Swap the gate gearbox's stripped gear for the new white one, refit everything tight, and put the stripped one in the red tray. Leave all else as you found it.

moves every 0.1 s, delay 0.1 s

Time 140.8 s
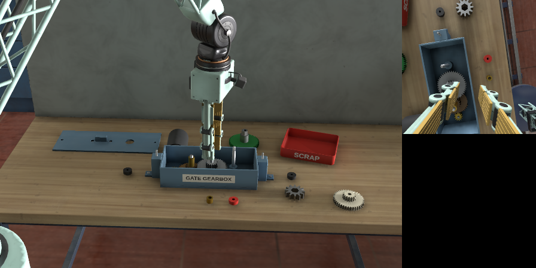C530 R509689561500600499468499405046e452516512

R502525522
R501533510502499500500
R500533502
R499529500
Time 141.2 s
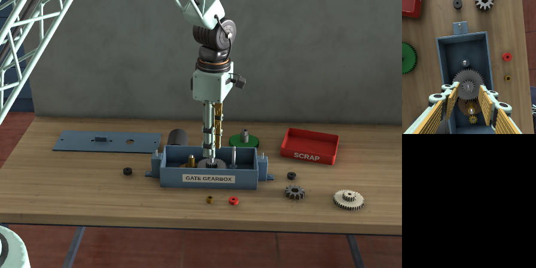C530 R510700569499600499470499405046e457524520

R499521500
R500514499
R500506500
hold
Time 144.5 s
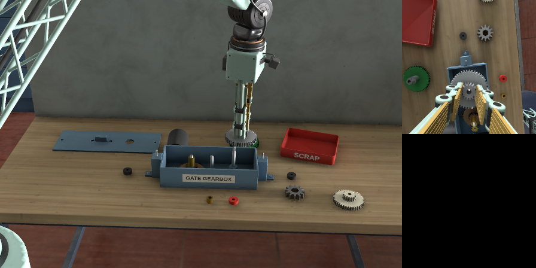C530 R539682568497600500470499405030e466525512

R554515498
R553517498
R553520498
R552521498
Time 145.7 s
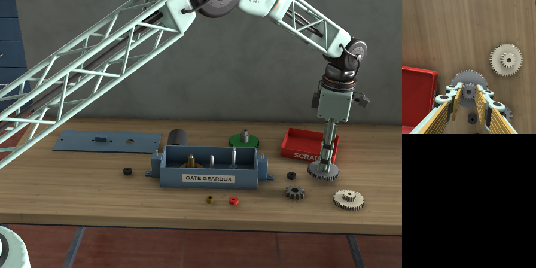C530 R593710565498600500470499405030e505570515

R501512501
hold
R500501500
hold
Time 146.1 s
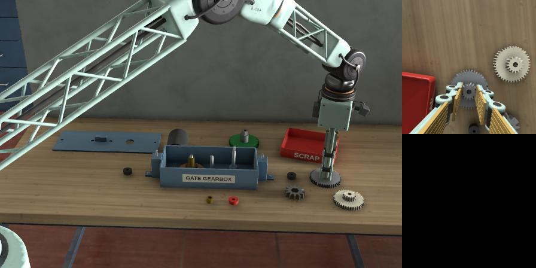C530 R594714565500600500470500405030e505571515

hold
R500500501500500500516
hold
hold
hold
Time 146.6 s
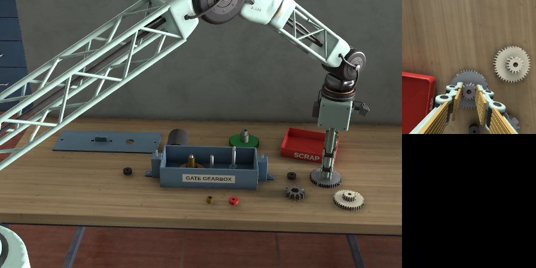C530 R594714565500600500470500405040e505571515

hold
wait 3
R500494500
R500486500
R499475500
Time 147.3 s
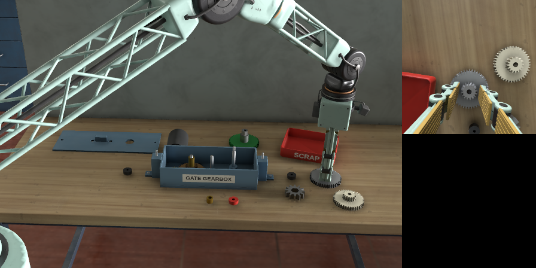C530 R594713565500600500470500405046e504569515

R496468500500500500485
R484466500500501500500
R470468501
R457474502499502501500
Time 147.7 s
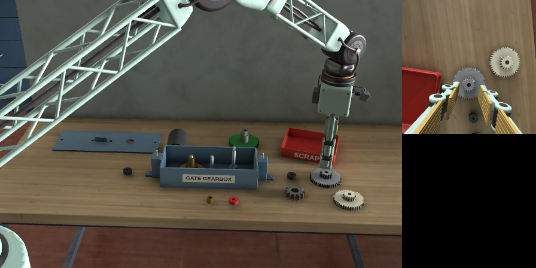C530 R590700565501600501469501405043e497557513

R450478502499502501500
R447483502499502501500
R445485502499502502500
R444488503499502502500
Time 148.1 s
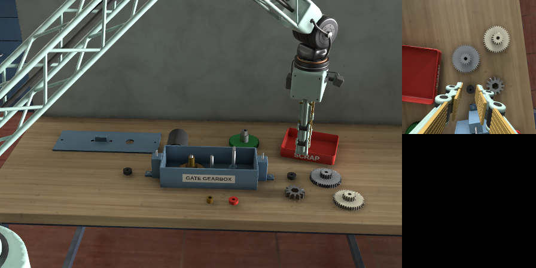C530 R566690566502600501466501406031e482540513

R444491502499502502500
R444491502499502502500
R444493502499502503500
R444494502499502503500
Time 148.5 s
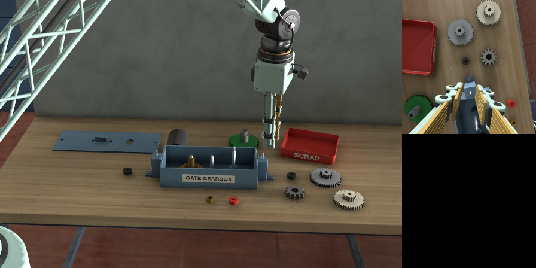C530 R543687567502600501463501407031e468527512

R443496502499502503500
R443498502499503502500
R444499503
R444501503500502502500
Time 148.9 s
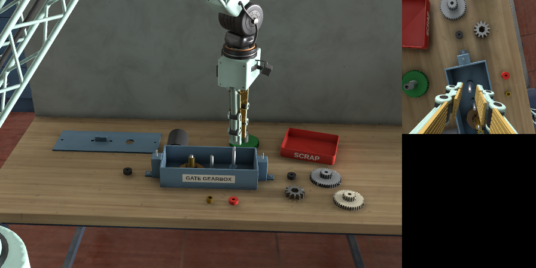C530 R522686568502600500460501408031e454518513

R445505502500502503500
R449512502499502503500
R457519502
R473526502
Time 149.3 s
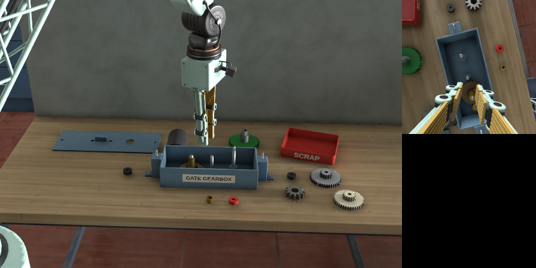C530 R500689569502600500458501409031e445514515

R488531500
R497533500500501502500
R500531500
R500522500
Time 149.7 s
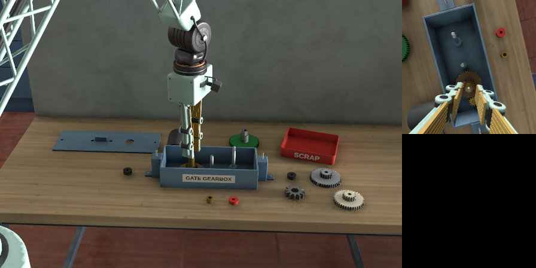C530 R495703569500600499457499410031e450520522

R500515500
hold
R500502500
hold
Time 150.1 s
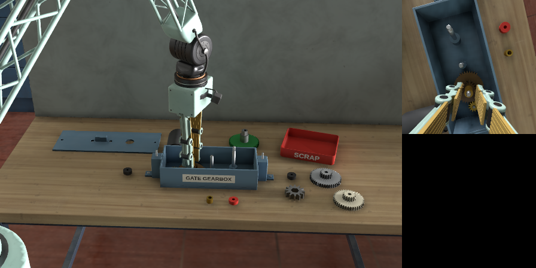C530 R495707569500600499457500410031e451522523

R500500500500500500483
hold
hold
hold
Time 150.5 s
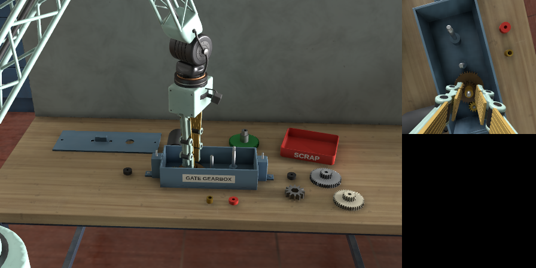C530 R495707569500600500457500410021e451522523

hold
hold
R500500500500500500496
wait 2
R500494500
R500488500
R500480500
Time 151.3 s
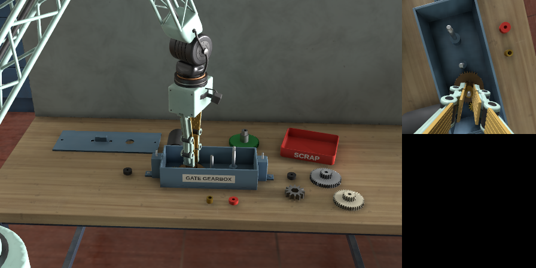C530 R495705569500600500457500410016e450521522

R500477500
R500475499
R500475497
R499477488
